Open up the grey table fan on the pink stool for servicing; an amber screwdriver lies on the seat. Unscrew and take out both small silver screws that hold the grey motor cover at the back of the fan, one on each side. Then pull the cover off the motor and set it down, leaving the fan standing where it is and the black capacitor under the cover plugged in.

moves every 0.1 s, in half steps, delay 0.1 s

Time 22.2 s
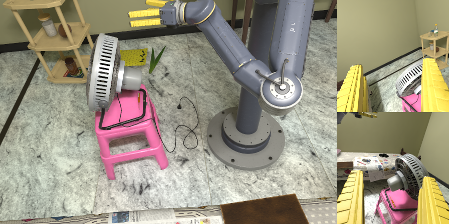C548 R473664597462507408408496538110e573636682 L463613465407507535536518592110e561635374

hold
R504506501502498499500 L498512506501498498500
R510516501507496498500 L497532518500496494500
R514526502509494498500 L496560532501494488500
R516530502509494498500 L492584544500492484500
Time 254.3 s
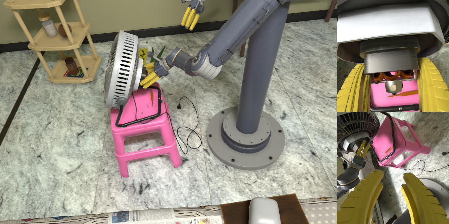C548 R509712601450570450537570561041e614654669 L440739524413550500499500600096e521668454

L438502492
L440502492
L444502493501496498500
L448502492
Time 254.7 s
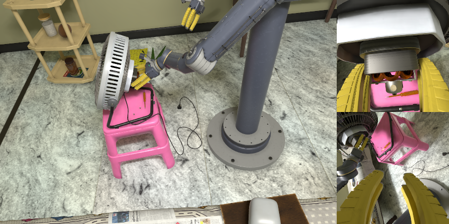C548 R509712600450570450537570561041e614654669 L429739523413550499499500600097e516665459

L452502493
L458500493500498500500
L472500495
hold
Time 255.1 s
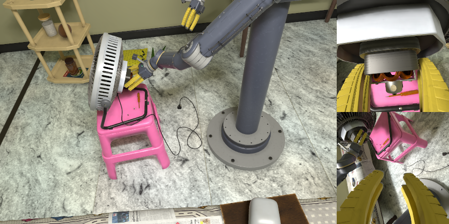C548 R509712601450570450537570561041e614654669 L420739523414551499498500600096e513662465

L495500497
hold
hold
hold
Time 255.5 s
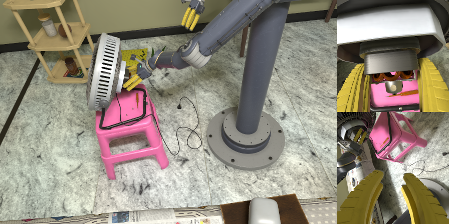C548 R509712601450570450537570561041e614654669 L419739522414551498498500600096e512662465

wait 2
L499502498500500500510
L500504500501500498500
hold
L502504501
L515496500
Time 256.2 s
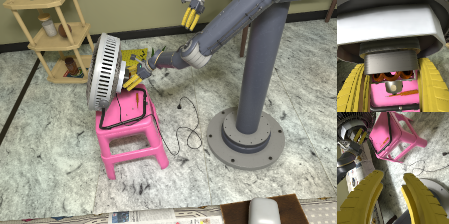C548 R509712600450570450537570561041e614654669 L419739522414551499498500600096e512662465

L529484500
L546474500
L556466500e512506447
L566460499
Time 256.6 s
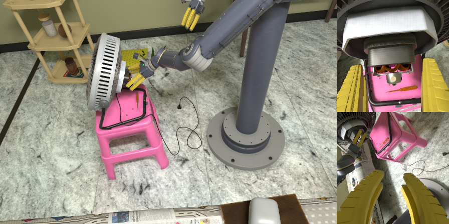C548 R509712601450570450537570561041e614654669 L424737522414552499498500600110e514663460

L574460495
L586462490
L592462481499502502500
L591472462500510506500
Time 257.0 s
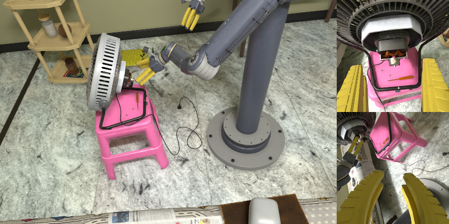C548 R509712601450570449537570561041e614654669 L440728522414552499498499600110e519665448

L584478442502518509500e536492396
L577486423501524511500e533474378
L572490416501528513500e534462374
L571494411503530513500e540456376
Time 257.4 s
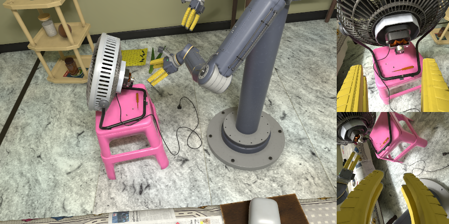C548 R509712601450570449537570561041e614654669 L457723511412548509509499600110e527665428

L569494413503530511500e539450386
L557496428502524509500
L543498447500518506500
L524500473501510504500
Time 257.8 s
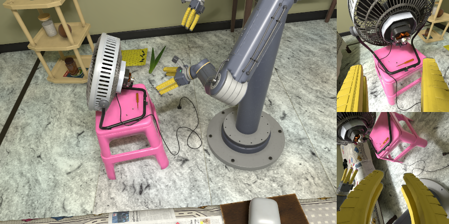C548 R509712601450570449537570561041e614654669 L471722494412541526528499596110e535656405

L507500489
hold
hold
hold
